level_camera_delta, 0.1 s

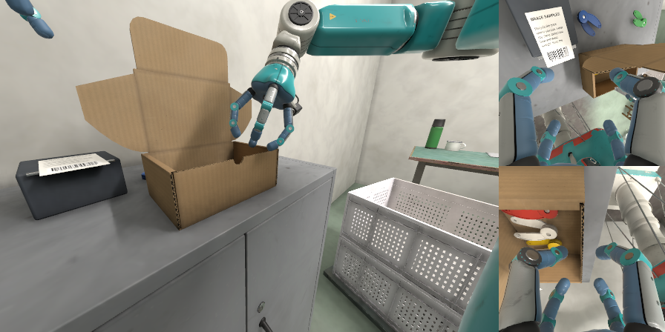R 10 40 295, -35 87 -35, 5 -35 -94, 50, tips 0 -32 123, 31 0 123, 0 32 123, -31 0 123. L -272 -88 208, 35 88 31, 7 -35 93, 89, tips 0 51 123, 51 0 123, 0 -51 123, -51 0 123. Base. Head -40 17. Camera 1055, 0 30 95, 100 0 0

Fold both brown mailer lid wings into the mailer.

R500500500500500500501t500500500i500500500m500500500r500500500 L497499513503470469501t500500500i500500500m500500500r500500500 B500500500
